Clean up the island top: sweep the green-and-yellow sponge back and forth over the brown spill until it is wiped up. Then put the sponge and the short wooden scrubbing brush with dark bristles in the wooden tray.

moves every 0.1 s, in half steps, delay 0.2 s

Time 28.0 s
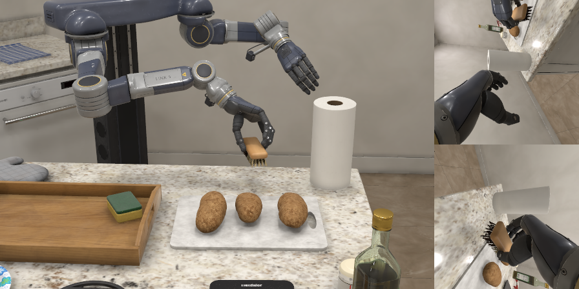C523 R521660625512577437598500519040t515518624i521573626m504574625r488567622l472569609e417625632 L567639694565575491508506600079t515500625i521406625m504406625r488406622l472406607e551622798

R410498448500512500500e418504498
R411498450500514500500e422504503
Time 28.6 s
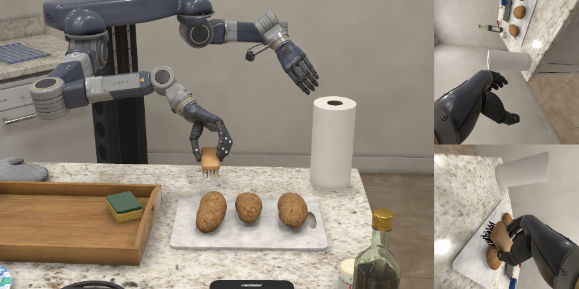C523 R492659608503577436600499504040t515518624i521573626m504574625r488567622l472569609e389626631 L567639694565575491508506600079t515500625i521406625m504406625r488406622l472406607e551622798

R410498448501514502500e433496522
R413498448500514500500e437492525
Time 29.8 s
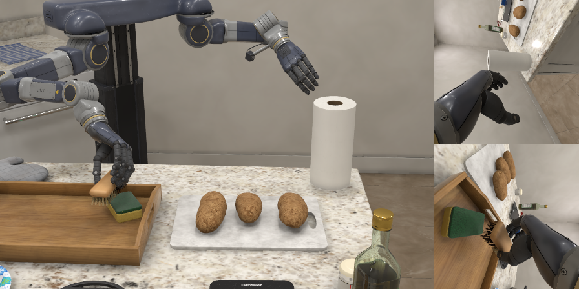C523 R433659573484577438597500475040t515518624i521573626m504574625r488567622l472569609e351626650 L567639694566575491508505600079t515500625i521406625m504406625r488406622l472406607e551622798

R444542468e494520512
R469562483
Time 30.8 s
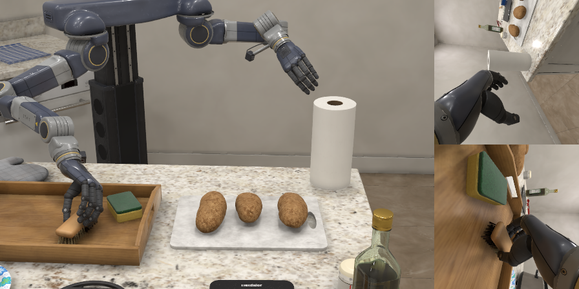C523 R417679563479576439595500468040t514518624i521573626m504574625r488567622l472569609e348637656 L567639694566575491508505600079t515500625i521406625m504406625r488406622l472406607e551622798

Rt501514498i499491499m500495499
Rt500501500i500499500m500499500
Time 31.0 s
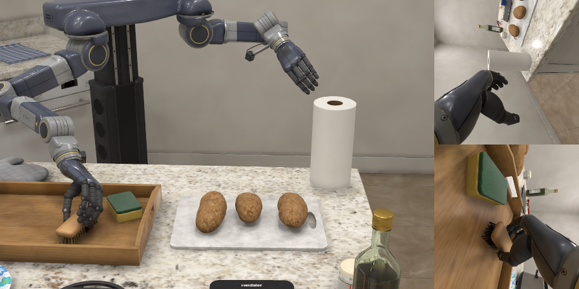C523 R417679563479577439595500468040t514518624i521573626m504574625r488567622l472569609e348637656 L567639694566575491508505600079t515500625i521406625m504406625r488406622l472406607e551622798

Rt500498500i500501500m500501500r500502500l500502500
Rt500498500i500503500m500503500r500503500l500503500
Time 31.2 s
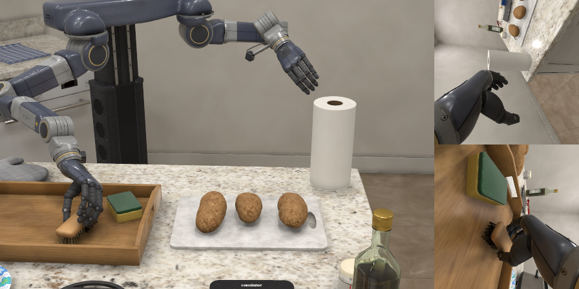C523 R417679563479577439595500468041t514518624i521574626m504574626r488567622l472569609e348637656 L567639694566575491508505600079t515500625i521406625m504406625r488406622l472406607e551622798

Rt500497500i500504500m500504500r500505500l500505500
Rt500494500i500508500m500508500r500512500l500512500
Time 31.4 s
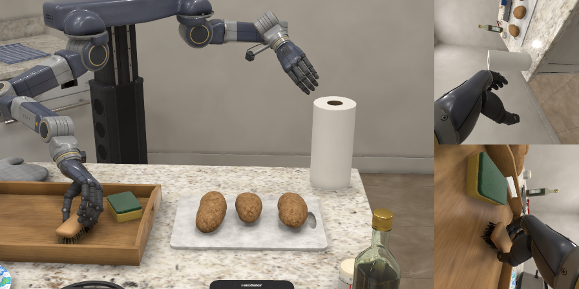C523 R417679563479577439595500468044t514516624i521575626m504575626r488567622l472569609e348637656 L567639694566575491508505600079t515500625i521406625m504406625r488406622l472406607e551622798

Rt500491500i500510500m500509500r500517500l501515500
Rt501494500r500513500
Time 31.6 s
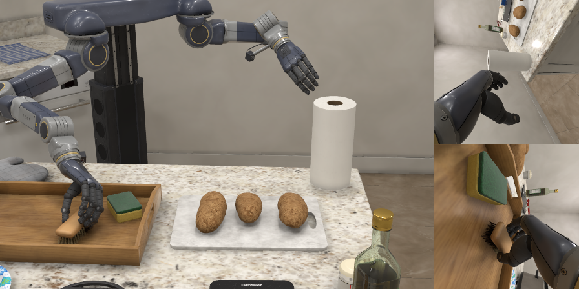C523 R417679563479577439595500468048t514514624i521577626m504578626r488571622l472572609e348637656 L567639694566575491508505600079t515500625i521406625m504406625r488406622l472406607e551622798

Rr500508500
Rl500503500
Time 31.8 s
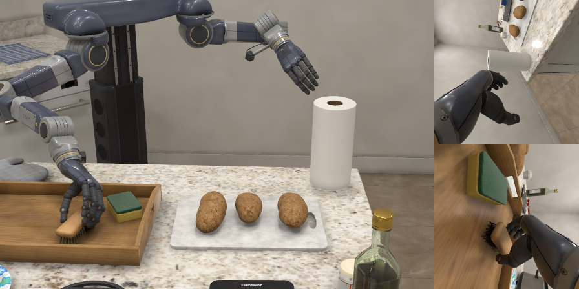C523 R417679563479577439595500468060t514509624i521584626m504584626r488582622l473584610e348637656 L567639694566575491508505600079t515500625i521406625m504406625r488406622l472406607e551622798

R500490503l499502500
R500472503
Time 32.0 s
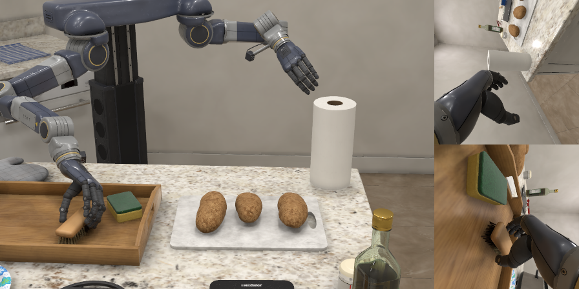C523 R417679563479577439595500468063t515507624i521586626m504586626r488586622l473586609e348637656 L567639694566575491508505600079t515500625i521406625m504406625r488406622l472406607e551622798

R498446504e492468496
R496420508e489454495
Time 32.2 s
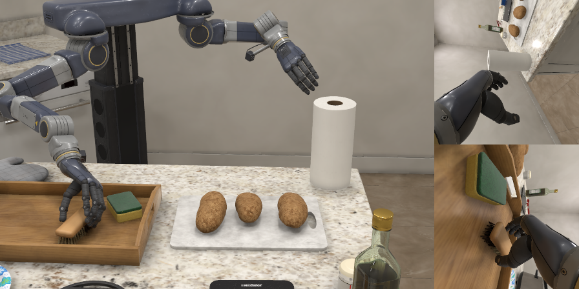C523 R417678564479577439595500468064t515507624i521586626m504586626r488587622l473588610e348636656 L567639694566575491508505600079t515500625i521406625m504406625r488406622l472406607e551622798

R488408521e480452507
R475412542l500502499e468456524
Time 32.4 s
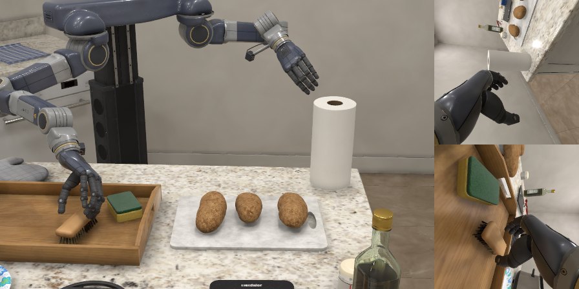C523 R417671564479576439595500468064t515507624i521586626m504586626r488587622l473586610e347633656 L567639694566575491508505600079t515500625i521406625m504406625r488406622l472406607e551622798

R462422561e460460540
R453434572l500502499e456468555
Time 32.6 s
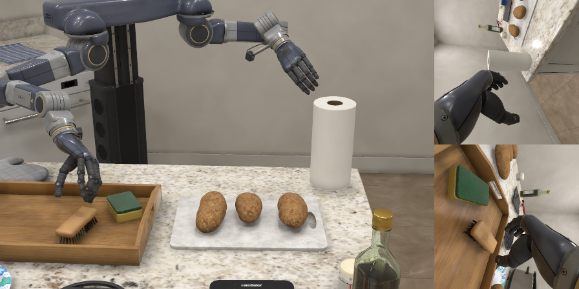C523 R415661566479576439595500468064t515507624i521586626m504586626r488587622l473586610e345628656 L567639694566575491508505600079t515500625i521406625m504406625r488406622l472406607e551622798

R449446577502500499500e455482568
R450450576l499501500e460482569
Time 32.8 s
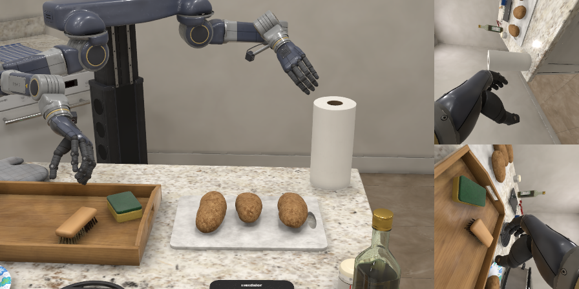C523 R411653574479576439595500468064t515507624i521586626m504586626r488587622l474585610e340623661 L567640694565575491508505600079t515500625i521406625m504406625r488406622l472406607e551622798

R458460566e469486561
R470470548e483512541
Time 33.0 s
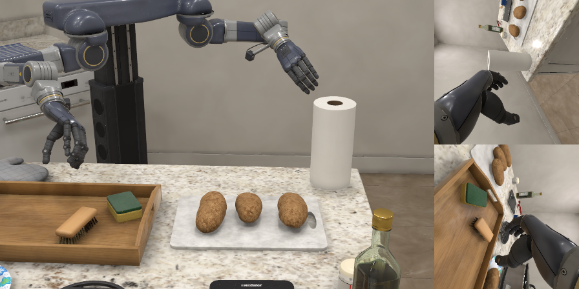C523 R405647582480577439595500468064t515507624i521586626m504586626r488587622l474584611e335621668 L567639694566575491508505600079t515500625i521406625m504406625r488406622l472406607e551622798

R482482530l500503499e499534516
Rl500503499
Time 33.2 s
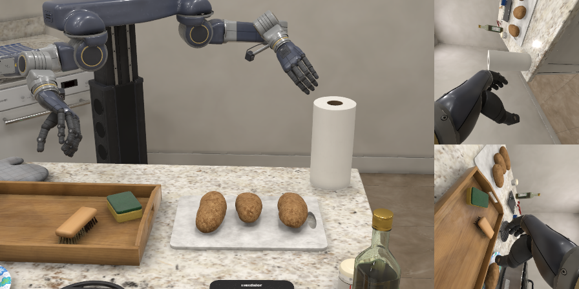C523 R401643589479577439595500468064t515507624i521586626m504586626r488587622l473585610e332619676 L567639694566575491508505600079t515500625i521406625m504406625r488406622l472406607e551622798

hold
Rl499502499
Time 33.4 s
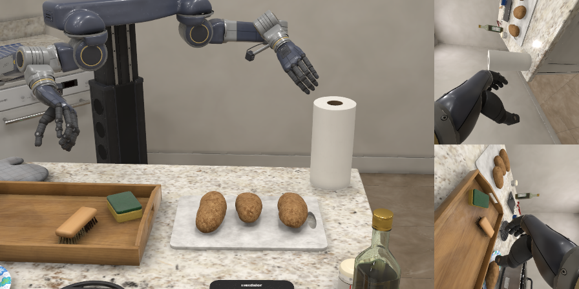C523 R400641591480577439595500468064t515507624i521586626m504586626r488587622l473586610e331623678 L567639694565575491508505600079t515500625i521406625m504406625r488406622l472406607e551622798

hold
hold
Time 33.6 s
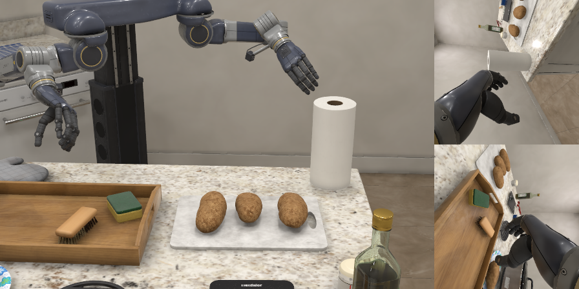C523 R400642591479577439595500468064t515507624i521586626m504586626r488587622l473586610e331624678 L567639694566575491508505600079t515500625i521406625m504406625r488406622l472406607e551622798

Rl500501499
R501498504
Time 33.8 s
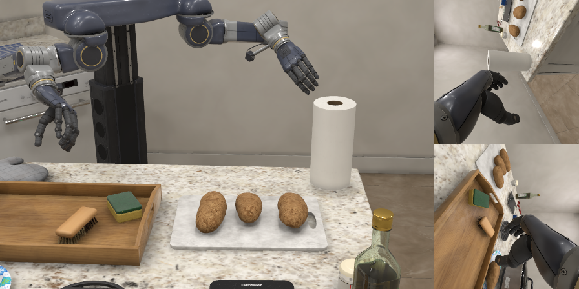C523 R400642591479577440595500468064t515507624i521586626m504586626r488587622l473584611e331624678 L567639694566575491508505600079t515500625i521406625m504406625r488406622l472406607e551622798

Rl500501499
hold
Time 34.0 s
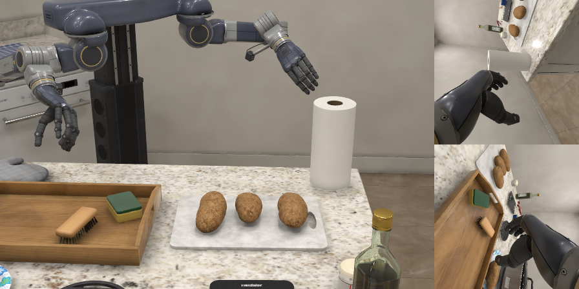C523 R400642591479577440595500468064t515507624i521586626m504586626r488587622l474583611e331624678 L567639694566575491508505600079t515500625i521406625m504406625r488406622l472406607e551622798

hold
Rl499504499
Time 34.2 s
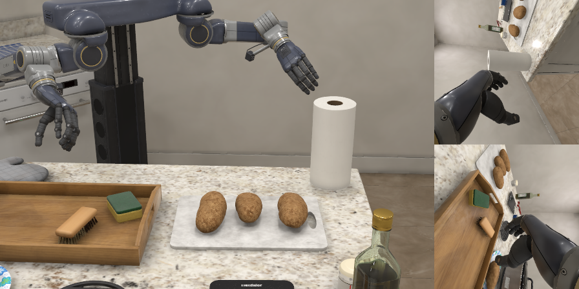C523 R400641591479577440595500468064t515507624i521586626m504586626r488587622l474582611e331624678 L567639694566575491508505600079t515500625i521406625m504406625r488406622l472406607e551622798

hold
hold
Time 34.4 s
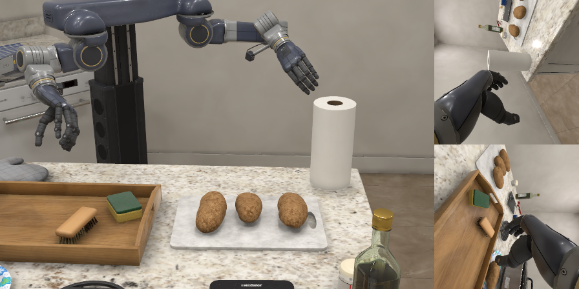C523 R400641591479577440595500468064t515507624i521586626m504586626r488587622l474581611e331624678 L567639694566575491508505600079t515500625i521406625m504406625r488406622l472406607e551622798

Rl499503499
hold
